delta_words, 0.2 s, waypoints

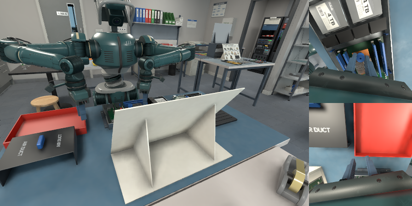R -290 335 532, 0 100 0, -64 0 77, 30. L -33 357 728, 0 100 0, -9 0 -100, 24. Base. Camera 419, 2 44 90, 100 -5 0

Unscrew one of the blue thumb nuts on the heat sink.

R right 4 down 2 away 8 cw 1 L ccw 18 close 6 B500500500
